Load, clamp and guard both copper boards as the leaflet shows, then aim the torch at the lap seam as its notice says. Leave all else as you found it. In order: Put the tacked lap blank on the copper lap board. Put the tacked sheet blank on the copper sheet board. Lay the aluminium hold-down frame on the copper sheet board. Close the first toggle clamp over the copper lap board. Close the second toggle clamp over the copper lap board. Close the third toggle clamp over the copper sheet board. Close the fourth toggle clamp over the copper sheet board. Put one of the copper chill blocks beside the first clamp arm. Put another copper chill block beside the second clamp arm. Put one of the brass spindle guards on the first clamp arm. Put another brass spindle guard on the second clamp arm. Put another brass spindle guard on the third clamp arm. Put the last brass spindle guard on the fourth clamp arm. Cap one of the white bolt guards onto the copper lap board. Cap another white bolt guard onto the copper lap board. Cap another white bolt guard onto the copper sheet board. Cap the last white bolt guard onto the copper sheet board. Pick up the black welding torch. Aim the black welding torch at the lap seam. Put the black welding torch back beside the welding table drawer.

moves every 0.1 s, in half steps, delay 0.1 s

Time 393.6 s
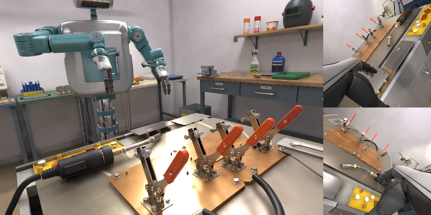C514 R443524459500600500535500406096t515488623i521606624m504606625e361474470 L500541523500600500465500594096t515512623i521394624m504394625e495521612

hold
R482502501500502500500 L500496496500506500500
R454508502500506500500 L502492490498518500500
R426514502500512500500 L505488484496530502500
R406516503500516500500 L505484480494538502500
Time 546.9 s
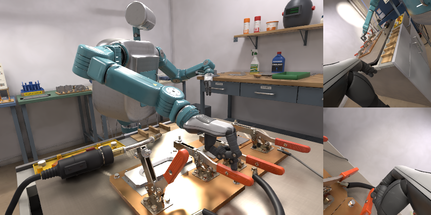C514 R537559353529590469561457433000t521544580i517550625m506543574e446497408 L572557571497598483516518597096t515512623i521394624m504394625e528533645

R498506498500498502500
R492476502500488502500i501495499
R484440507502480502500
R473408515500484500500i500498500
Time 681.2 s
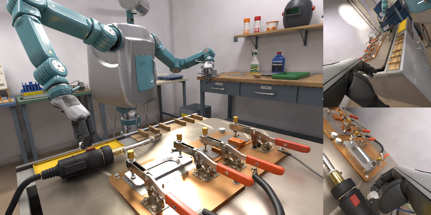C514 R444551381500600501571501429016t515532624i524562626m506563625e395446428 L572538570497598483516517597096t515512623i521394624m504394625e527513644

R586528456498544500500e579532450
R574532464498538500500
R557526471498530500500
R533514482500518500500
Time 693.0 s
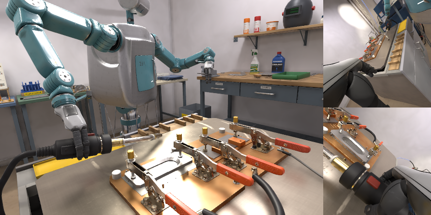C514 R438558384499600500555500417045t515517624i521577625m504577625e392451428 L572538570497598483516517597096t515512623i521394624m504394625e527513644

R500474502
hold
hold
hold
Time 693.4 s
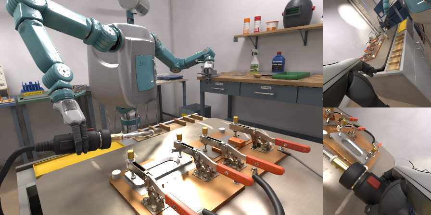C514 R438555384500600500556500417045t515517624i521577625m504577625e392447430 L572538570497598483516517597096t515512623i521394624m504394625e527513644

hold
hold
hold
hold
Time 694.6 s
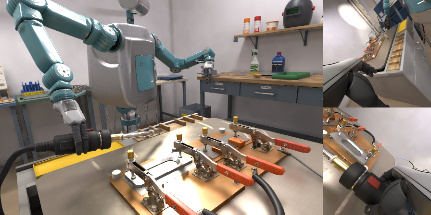C514 R438555384500600500556500417045t515517624i521577625m504577625e392448430 L572538570497598483516517597096t515512623i521394624m504394625e527513644

hold
hold
hold
hold
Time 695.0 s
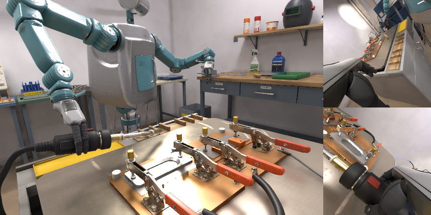C514 R438555384500600500556500417045t515517624i521577625m504577625e392448430 L572538570497598483516517597096t515512623i521394624m504394625e527513644

hold
hold
hold
hold
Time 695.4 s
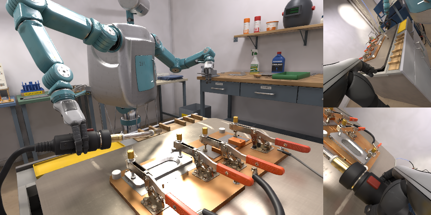C514 R438555384500600500556500417045t515517624i521577625m504577625e392448430 L572538570497598483516517597096t515512623i521394624m504394625e527513644

hold
hold
hold
hold
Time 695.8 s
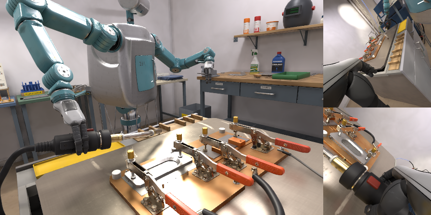C514 R438555384500600500556500417045t515517624i521577625m504577625e392447430 L572538570497598483516517597096t515512623i521394624m504394625e527513644

hold
hold
Re510494496
Re518486493
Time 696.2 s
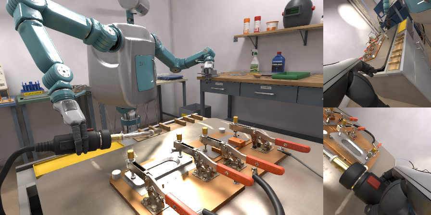C514 R438555384500600500556500417045t515517624i521577625m504577625e392448430 L572538570497598483516517597096t515512623i521394624m504394625e527513644

Re522484491
Re525486487
Re527486487
R504484502494498494500e520486495
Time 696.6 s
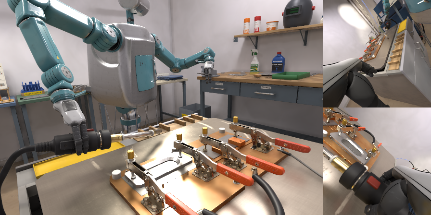C514 R438555384500600500556500417045t515517624i521577625m504577625e396445428 L572538570497598483516517597096t515512623i521394624m504394625e527513644

R512470505481496487500e502490506
R520456507467492480500e473502521
R524446507457492476500e461512526
R521446511455490474500e465518522
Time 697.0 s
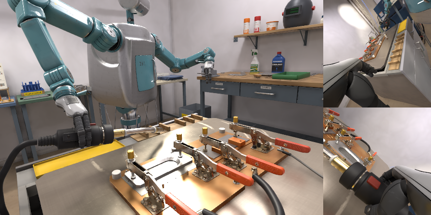C514 R441550384510598482558480421045t514517624i521577625m504577625e395444429 L572538570497598483516517597096t515512623i521394624m504394625e527513644

R525446515453488474500e473524515
R523448517453488474500e482530505
R521452517455488472500e492536496
R519456517453488472500e505540484
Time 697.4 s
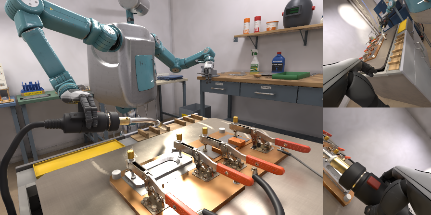C514 R447540386530582452556444439045t514516624i521576625m504576625e389448432 L572538570497598483516518597096t515512623i521394624m504394625e527512644

R519458519453486474500e515542477
R519460521453486474500e519548473
R515464521453486472500i500491498m500490497e519550473
R515468521453486472500
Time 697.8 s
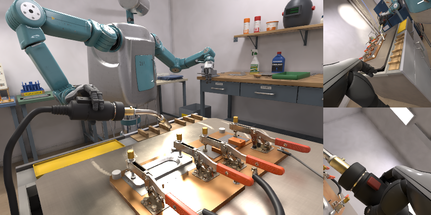C514 R452531389550554432547417469044t514515624i521575625m504575625e391457427 L572538570497598483516517597096t515512623i521394624m504394625e527512644

R515472521455486472500
R513476519459486474500
R509482514465488478500
R506486510475494485500
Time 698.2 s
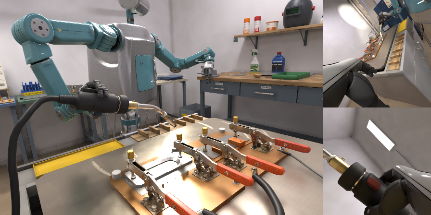C514 R455526393565520427532405502044t514515624i521574625m504574624e399470420 L572538570497598483516517597096t515512623i521394624m504394625e527513644

R504490506488498491500
Rt503530494i500493499m500492498
hold
hold
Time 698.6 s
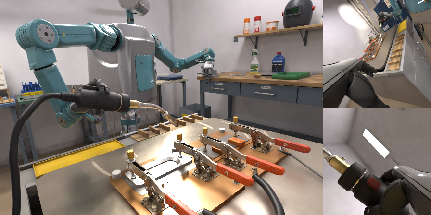C514 R456525394567511427527404510044t514515624i521574625m504574624e403474418 L572538570497598483516517597096t515512623i521394624m504394625e527513644

hold
hold
hold
hold
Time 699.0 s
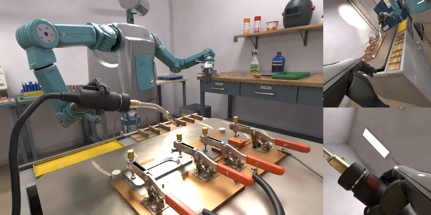C514 R456525394567511426527404510044t515515624i522574625m504574624e403474418 L572538570497598483516517597096t515512623i521394624m504394625e527513644

hold
hold
hold
R516468507490502494500e490498506
R531440512479504485500e484500509 Le500504500
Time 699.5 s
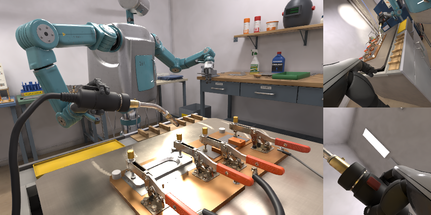C514 R456525394567511426527404510044t515515624i522574625m504574624e403474418 L572538570497598483516517597096t515512623i521394624m504394625e527513644

R545420516469506478500e484502509 Le498502500
R551412520463508476500e492506506
R555410525461508478500e500512502 Le500504500
R557412529459506478500t502530493i499494499e506512498 Le498502500
